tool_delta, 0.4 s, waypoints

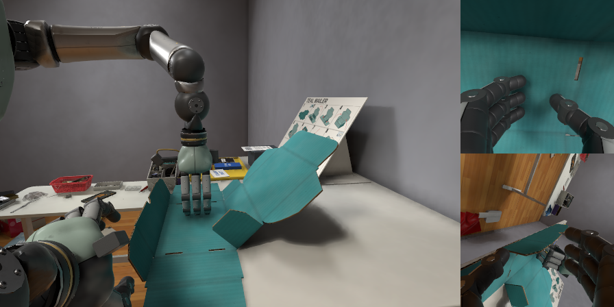R -164 204 302, -9 45 89, -51 -79 35, 70, tips 0 -45 145, 23 43 147, 0 42 146, -23 43 147. L -82 249 564, 1 100 0, -13 0 99, 30, tips 0 25 145, 23 -23 146, 0 -23 146, -23 -23 146. Base. Camera 269, 0 22 98, 100 1 0

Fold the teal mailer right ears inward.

R492510534497500514499t500500500i500500500m500500500r500500500 L501500508499500500503t500500500i500496501m500497501r500500500 B500499500
